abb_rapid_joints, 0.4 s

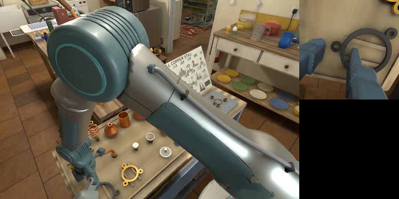R joints -20 49 108 3 26 -65, 506 182 57, -5 0 -100, -99 13 5, 38. Torso joints 312. Base. Camera 148 234 738, 52 -55 -66, -74 -67 -3
MoveAbsJ [-20.4,48.9,107.6,2.9,26.1,-64.8], vmax, fine, tool0;
g_MoveTo 38.2;
Set_torso [311.6];
Set_base [0.0,0.0,0.0];

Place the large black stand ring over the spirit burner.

MoveAbsJ [-20.4,52.8,106.4,3.2,23.3,-65.1], vmax, fine, tool0;
Set_base [0.0,-0.2,0.0];
